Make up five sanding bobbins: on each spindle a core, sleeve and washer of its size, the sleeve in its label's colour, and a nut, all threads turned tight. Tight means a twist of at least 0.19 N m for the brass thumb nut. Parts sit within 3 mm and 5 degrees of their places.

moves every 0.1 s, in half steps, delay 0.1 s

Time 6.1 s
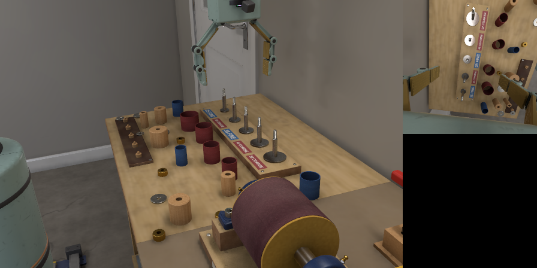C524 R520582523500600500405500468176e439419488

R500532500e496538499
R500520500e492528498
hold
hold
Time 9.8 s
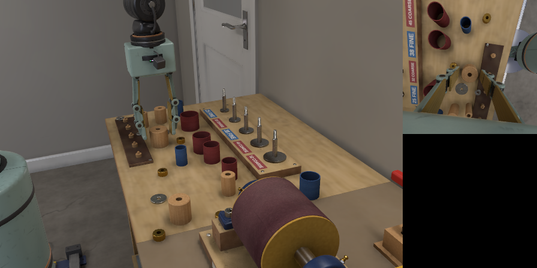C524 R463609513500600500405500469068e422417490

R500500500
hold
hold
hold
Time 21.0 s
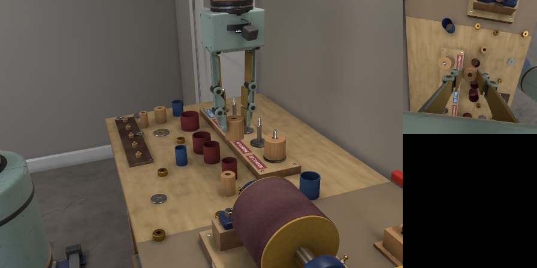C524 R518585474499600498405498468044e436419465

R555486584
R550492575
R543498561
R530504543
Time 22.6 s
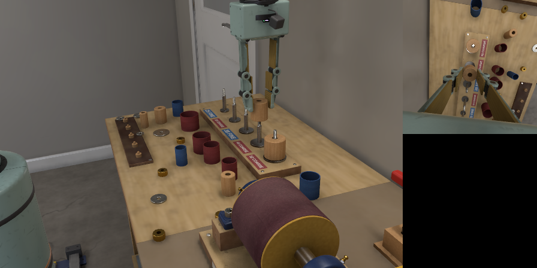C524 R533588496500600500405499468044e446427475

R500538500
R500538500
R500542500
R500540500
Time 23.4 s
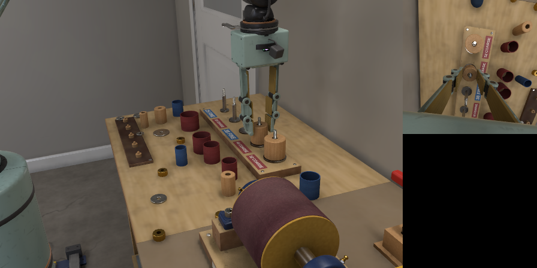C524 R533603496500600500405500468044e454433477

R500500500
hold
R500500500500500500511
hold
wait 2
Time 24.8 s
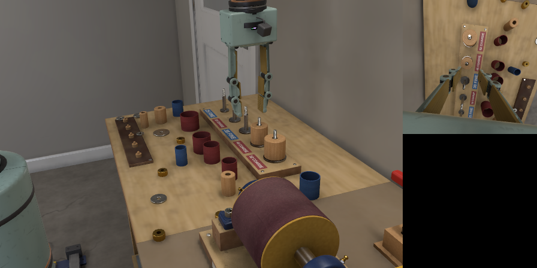C524 R523589504501600500404501472055e439423479

R419500570502512502500
R419510568502512502500
R420516566501512504500
R419518568501512504500
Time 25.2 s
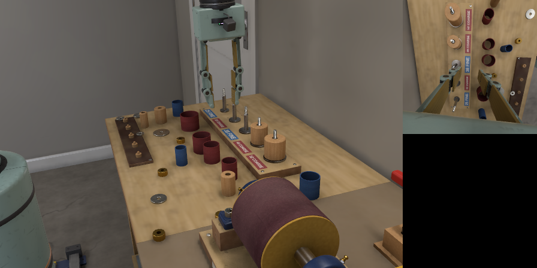C524 R505590519502600499402501481055e429419487

R421520568504512503500
R419518568504512503500
R420520566504512503500
R421520568503512505500
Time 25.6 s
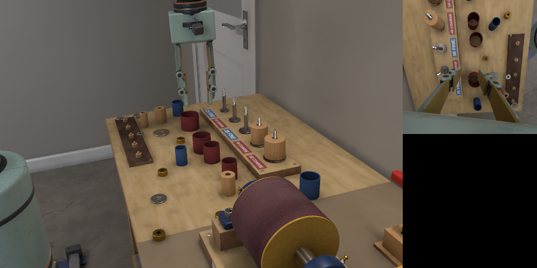C524 R488594533502600499400502490055e422418495

R419518568503512505500
R421520568501512504500
R422518564502512502500
R434516556504508503500
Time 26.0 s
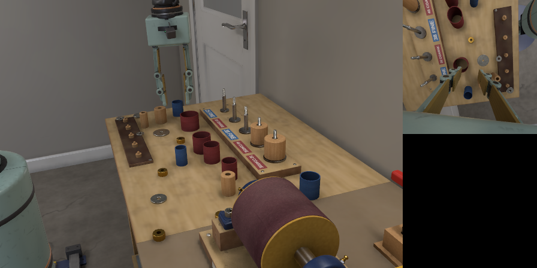C524 R470598548501600498400501500055e415418505

R447512542
R468510528
R483506515
R495502507
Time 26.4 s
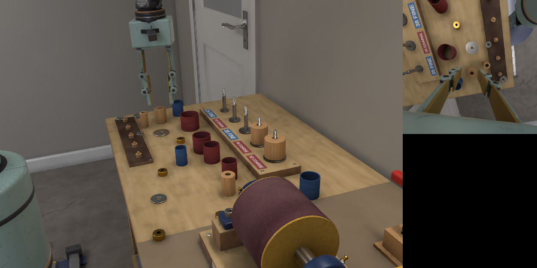C524 R460600556501600499400501502055e412419509

hold
hold
hold
hold
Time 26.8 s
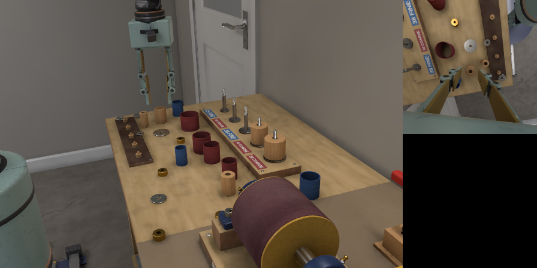C524 R460600556500600500400500502055e412419509

R498520500
R498538500
R498544502
R498536500
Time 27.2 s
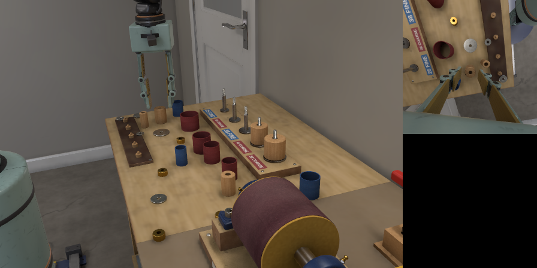C524 R460606557500600500400500502055e416422512

R498520500
hold
hold
R500500500
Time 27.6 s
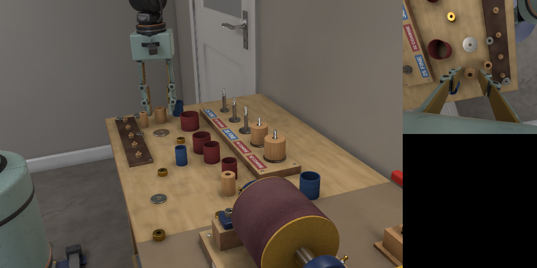C524 R459609557500600500400500502055e417423514

R500502500500502500478
R500500500
hold
hold
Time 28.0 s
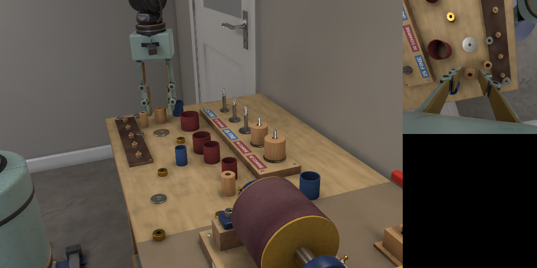C524 R459609557500600500400500503052e417423514

hold
hold
R500498500
R500482500
R502462498
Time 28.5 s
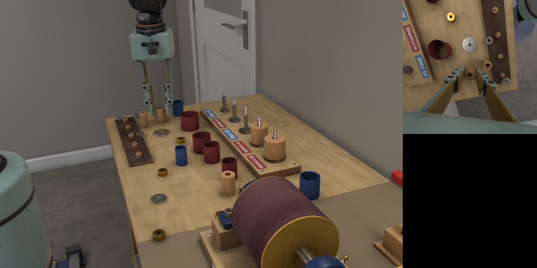C524 R459609557500600500400500503037e416422513

R514442491
R530436482
R553446468
R574464456
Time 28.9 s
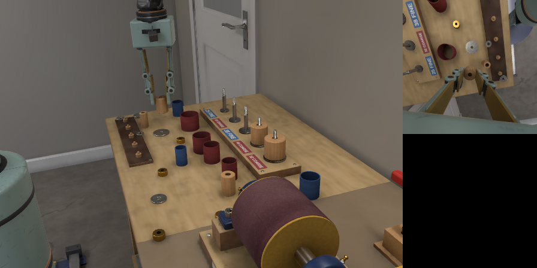C524 R464596554500600501400500503037e413417504

R586476448
R588480446
R588482448
R588482448
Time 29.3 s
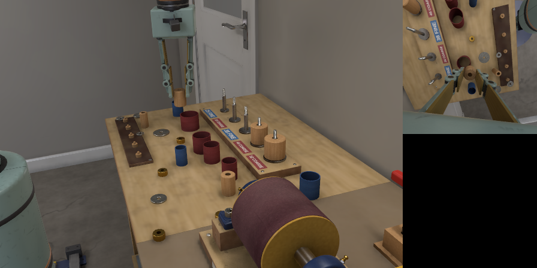C524 R482590543498600501400498503037e421418496

R588480446
R588480446
R588480448
R588482448
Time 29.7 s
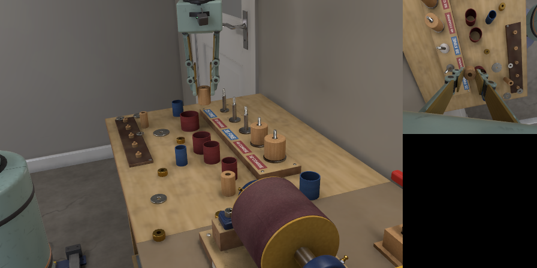C524 R501586532499600501400499503037e429420490

R584484447
R579486450
R567494458
R553504468
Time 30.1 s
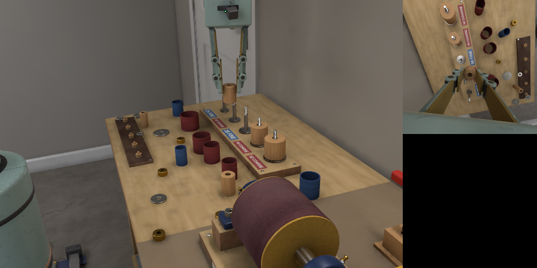C524 R519582521498600501400498503037e437423485

R534508480
R518506489
R507504495
R502502498
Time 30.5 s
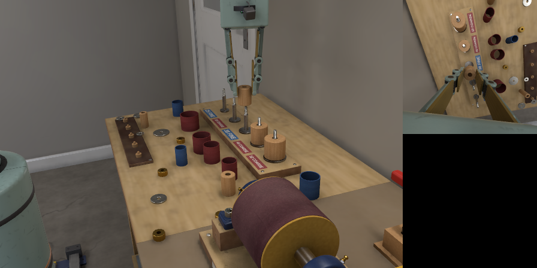C524 R525583517500600500400500503037e440425484

hold
hold
hold
R500512500
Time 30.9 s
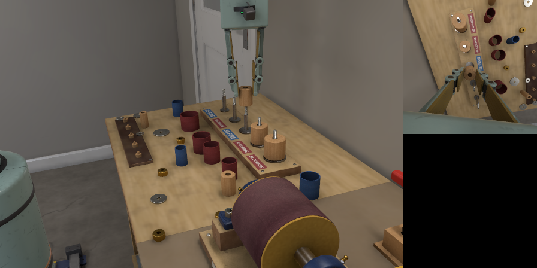C524 R526583517500600500400500503037e440425484

R500524500
R500532502
R500534500
R502538500
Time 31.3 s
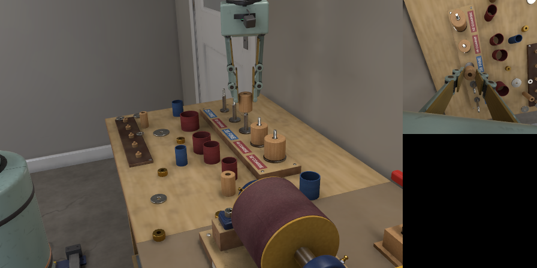C524 R526590518500600500400500503037e443427486

R500542500
R498542500
R500540500
R500534500
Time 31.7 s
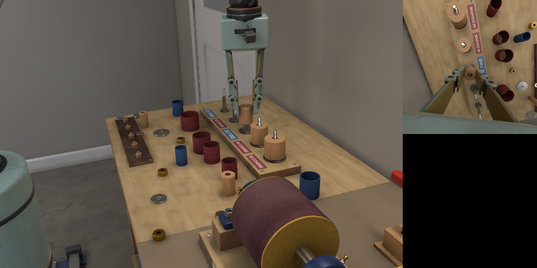C524 R526599518500600500400500503037e448431488

R500530500
R500516500
R500504500
hold
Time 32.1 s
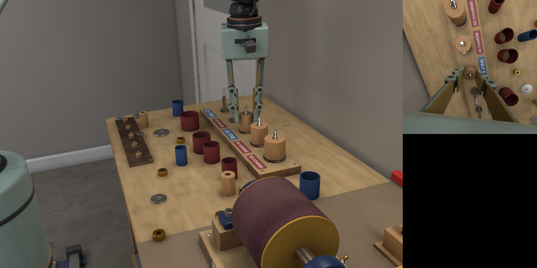C524 R526603518500600500400500503037e450433488

hold
R500500500500500500511
hold
hold
hold
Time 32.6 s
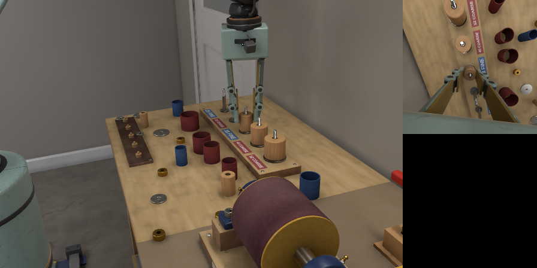C524 R526603518500600500400500503048e450433488

R500496500
R500480500
R499460494
R493446472
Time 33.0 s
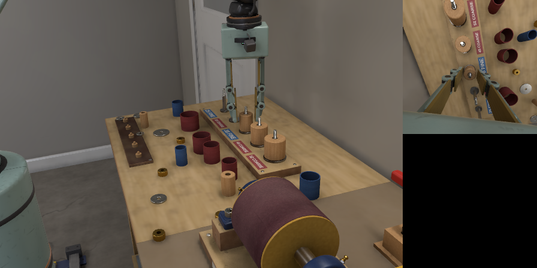C524 R526600517500600500400500503048e447430487

R487446444
R481458421
R478476406
R477496398
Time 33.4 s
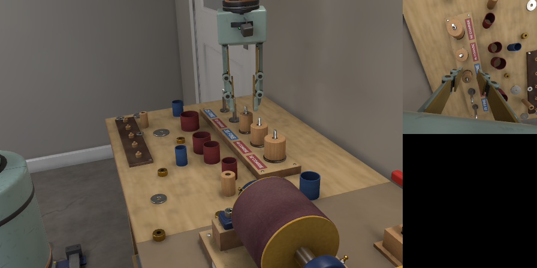C524 R523590504501600501400501503048e440423476

R478508396
R477520398
R477522400
R477524400
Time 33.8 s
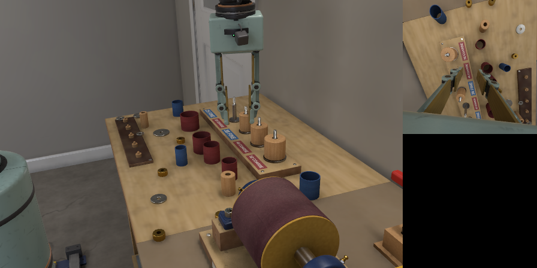C524 R518592481501600502400501503048e438421465

R477524400
R475526399
R477524402
R480522415
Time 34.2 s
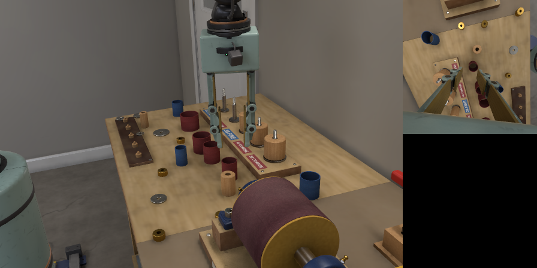C524 R513597459500600502400500503048e439420454

R485518432
R490512457
R496506479
R500502492
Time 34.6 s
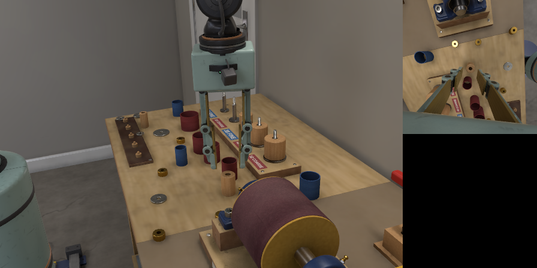C524 R510600446500600502400500503048e439421448

R500502498
hold
hold
hold
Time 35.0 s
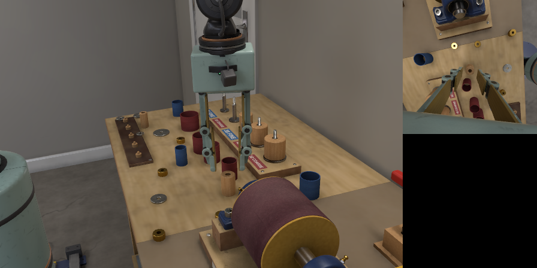C524 R510600446500600500400500503048e440421449

R500518498
R500536498
R500544498
R498538500
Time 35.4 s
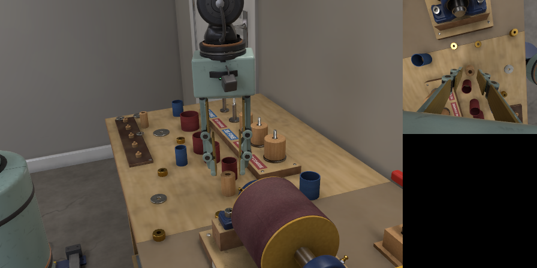C524 R510606446500600500400500503048e445424448

R498522500
R500506500
hold
hold
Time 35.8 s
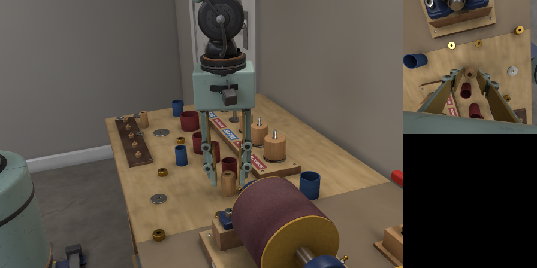C524 R510609446500600500400500503048e447425448

R500500500500500500479
hold
hold
hold
hold
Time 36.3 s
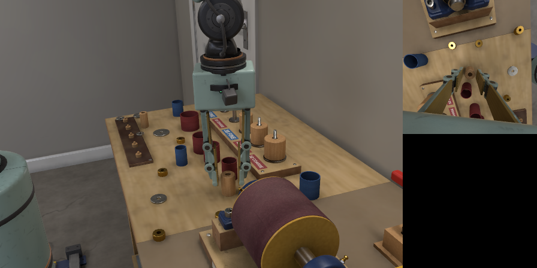C524 R510609446500600500400500503031e447425448

hold
R500496500
R500480500500500500495
R500458500
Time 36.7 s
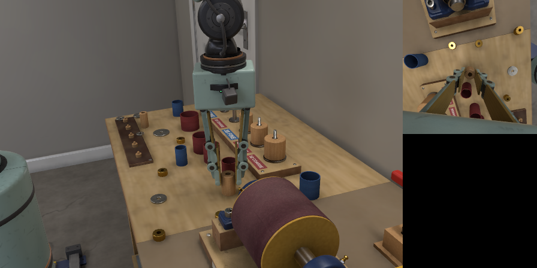C524 R510608446500600500400500503031e445424448

R500436508
R502426523
R506440554
R510462585
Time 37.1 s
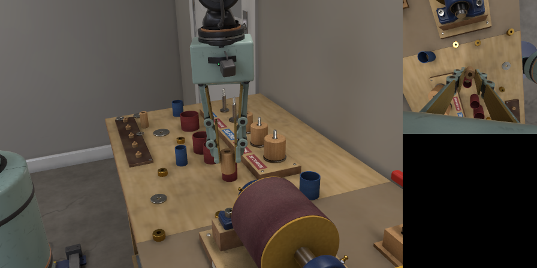C524 R510594451501600500400501503031e435418452

R512478604
R511484608
R511488610
R511490608
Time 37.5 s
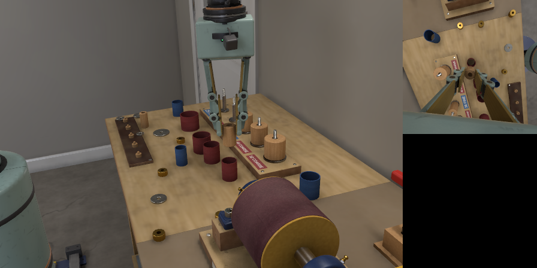C524 R513589474500600498400500503031e434418464

R511488608
R511488608
R511488608
R511488608
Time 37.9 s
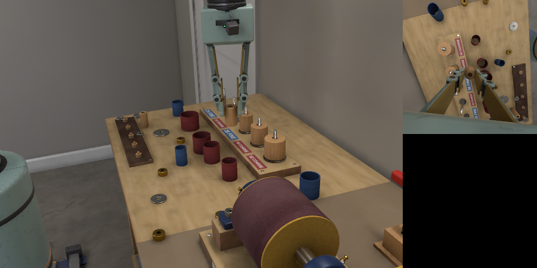C524 R515586498500600498400500503031e434419475

R513488611
R513490611
R511490610
R510490606
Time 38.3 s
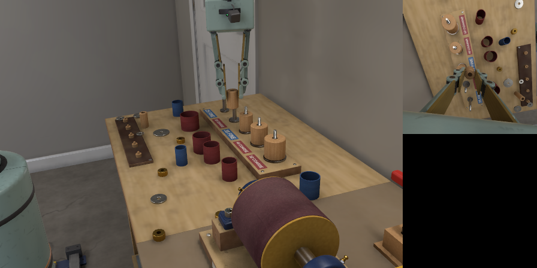C524 R517584522500600498400500503031e435422487

R510496594
R510502575
R505504548
R502506523
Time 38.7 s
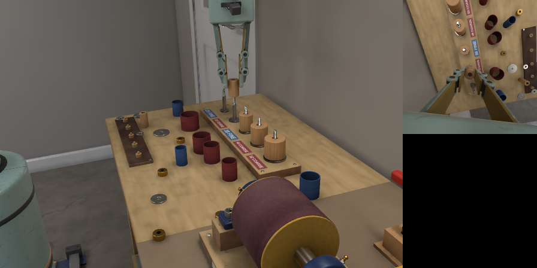C524 R518583538500600498400500503031e436426495

R502504509
hold
hold
hold
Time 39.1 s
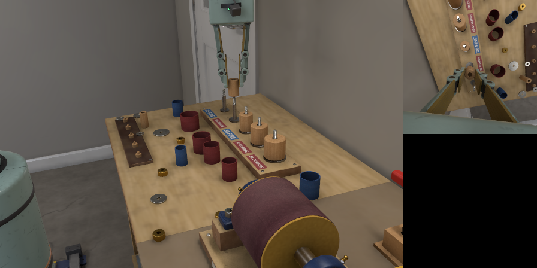C524 R518584539500600500400500503031e437426495

hold
R500510500
R500524500
R502534500
R502534500
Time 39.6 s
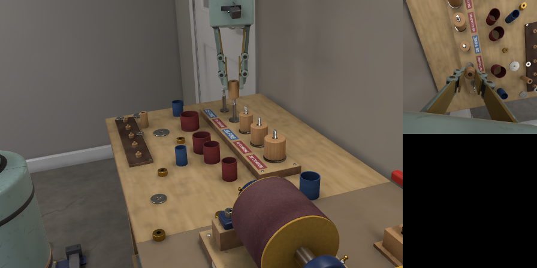C524 R519587539500600500400500503031e439428496

R500538500
R498542500
R498542500
R500538500
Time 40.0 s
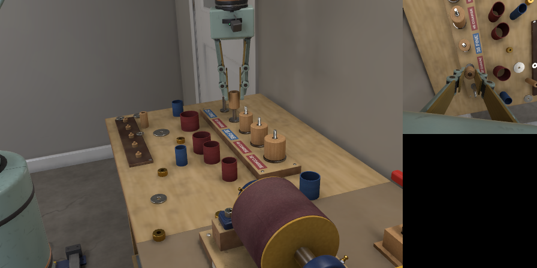C524 R518596539500600500400500503031e443431499

R500536500
R500530500
R500514500
R500504500
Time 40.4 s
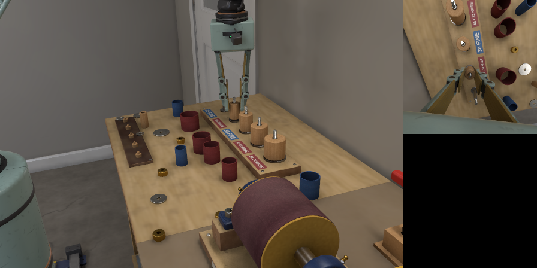C524 R519603539500600500400500503031e446434500

hold
hold
R500500500500500500511
hold
hold
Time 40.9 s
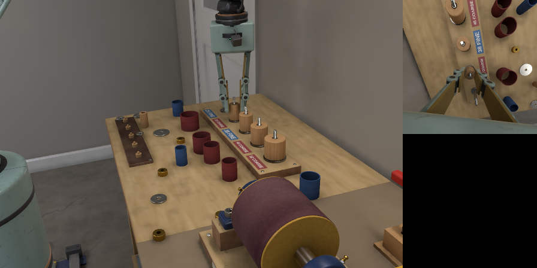C524 R519603539500600500400500503031e446434500

hold
hold
hold
R500498500
R500482500
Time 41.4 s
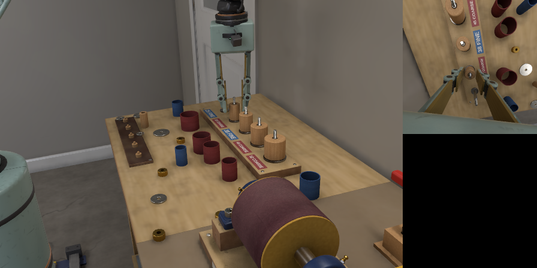C524 R519603539500600500400500503042e446434500

R500462500
R494440499
R485432501
R462452505
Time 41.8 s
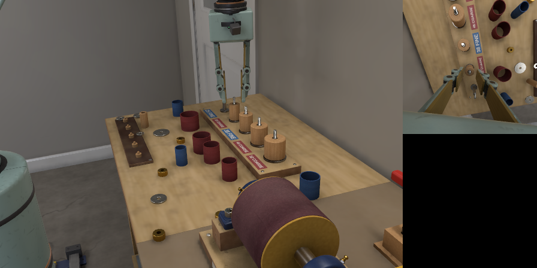C524 R517591539500600500400500503042e439428497

R437484510
R416508514
R405514514
R402516513
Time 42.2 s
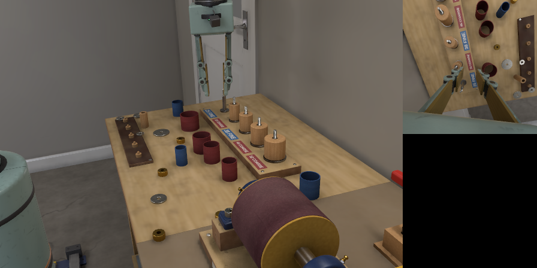C524 R500591541501600500400501503042e429422497

R400518513
R402518513
R402518513
R402518513
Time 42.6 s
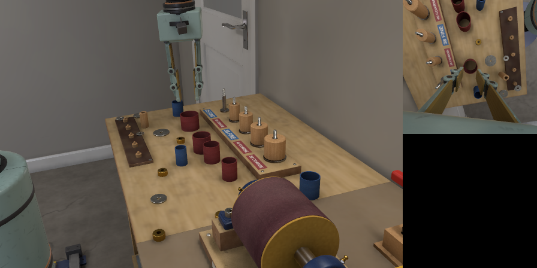C524 R478595544502600500400502503042e418418499

R402518513
R404520514
R405518514
R420514513
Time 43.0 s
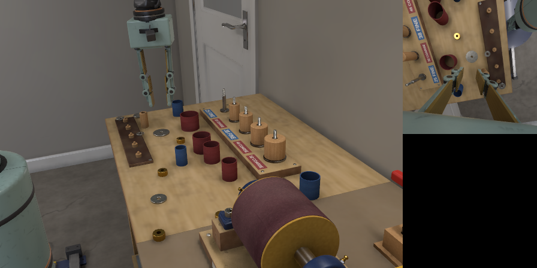C524 R457599547502600500400502503042e409415502

R437512510
R462508505
R481504502
hold
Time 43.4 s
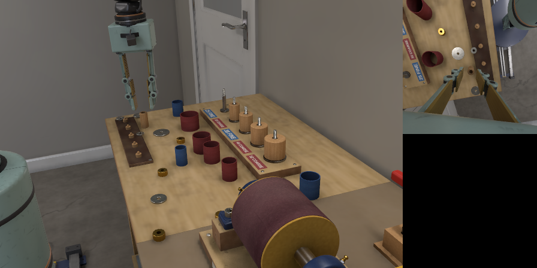C524 R448600548501600500400501503042e405414504

R498502502
R500500500
hold
hold
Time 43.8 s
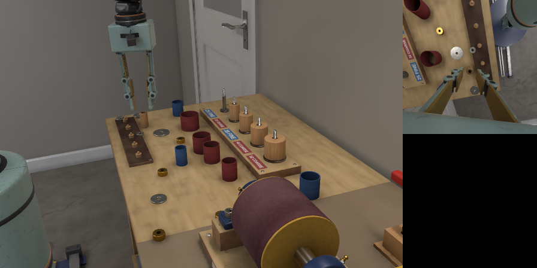C524 R447600548500600500400500503042e406414504

hold
R500510500
R500522500
R500532500
